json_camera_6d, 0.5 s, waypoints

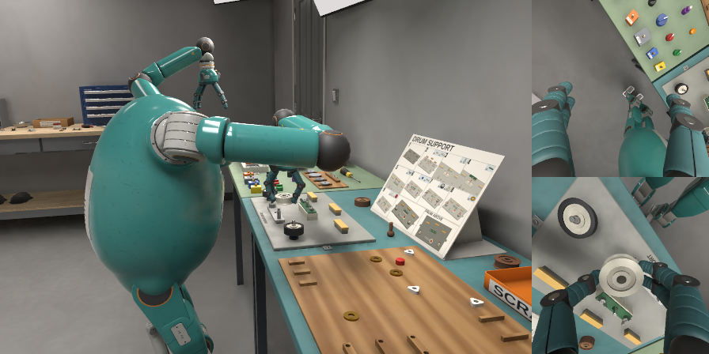R 57 63 1280, 1 97 25, -88 -11 46, 48, tips 0 -33 145, 12 32 146, -12 33 146. L -230 -299 1737, 7 96 27, 86 8 -50, 126, tips 0 75 145, 12 -74 147, -12 -74 147. Base. Camera 469, -2 -97 -24
{"right": {"position": [0.057, 0.063, 1.280], "rotation": [-0.470, 0.224, -0.854, -0.883, -0.111, 0.457], "gripper": 0.048, "thumb": [0.000, -0.033, 0.145], "index": [0.012, 0.032, 0.146], "middle": [-0.012, 0.033, 0.146]}, "left": {"position": [-0.230, -0.299, 1.737], "rotation": [0.499, -0.268, 0.824, 0.864, 0.082, -0.496], "gripper": 0.126, "thumb": [0.000, 0.075, 0.145], "index": [0.012, -0.074, 0.147], "middle": [-0.012, -0.074, 0.147]}, "base": [0.000, 0.000, 0.000]}

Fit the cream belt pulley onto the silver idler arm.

{"right": {"position": [0.041, 0.077, 1.318], "rotation": [-0.470, 0.228, -0.853, -0.883, -0.115, 0.455], "gripper": 0.033, "thumb": [0.000, -0.007, 0.137], "index": [0.012, 0.010, 0.140], "middle": [-0.012, 0.010, 0.140]}, "left": {"position": [-0.229, -0.299, 1.737], "rotation": [0.499, -0.268, 0.825, 0.864, 0.081, -0.496], "gripper": 0.126, "thumb": [0.000, 0.075, 0.145], "index": [0.012, -0.074, 0.147], "middle": [-0.012, -0.074, 0.147]}, "base": [0.000, 0.000, 0.000]}
